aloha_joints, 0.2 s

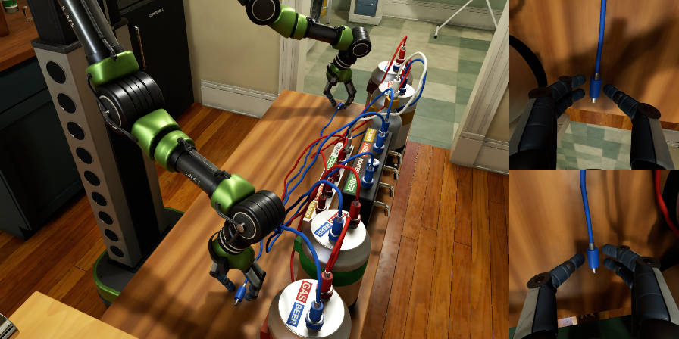R joints 17 23 57 -11 -109 -21, 535 -368 25, 14 1 -99, 99 6 15, 26, tips 0 -23 145, 12 21 147, -12 21 147. L joints 29 31 43 -16 -99 -33, 533 489 25, 18 -1 -98, -98 8 -18, 26, tips 0 22 145, 12 -21 147, -12 -21 147. Torso joints 745. Base. Camera 760 -804 747, -31 71 -63, 92 40 0
[0.504, 0.549, 0.749, -0.285, -1.731, -0.573, 0.20, 0.000, 0.022, 0.145, 0.012, -0.021, 0.147, -0.012, -0.021, 0.147, 0.290, 0.401, 0.986, -0.192, -1.903, -0.370, 0.21, 0.000, -0.023, 0.145, 0.012, 0.021, 0.147, -0.012, 0.021, 0.147, 0.745, 0.000, 0.000, 0.000]

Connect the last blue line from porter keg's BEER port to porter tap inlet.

[0.504, 0.566, 0.697, -0.283, -1.696, -0.562, 0.21, 0.000, 0.022, 0.145, 0.012, -0.021, 0.147, -0.012, -0.021, 0.147, 0.287, 0.412, 0.947, -0.191, -1.878, -0.363, 0.21, 0.000, -0.023, 0.145, 0.012, 0.021, 0.147, -0.012, 0.021, 0.146, 0.746, 0.000, 0.000, 0.000]
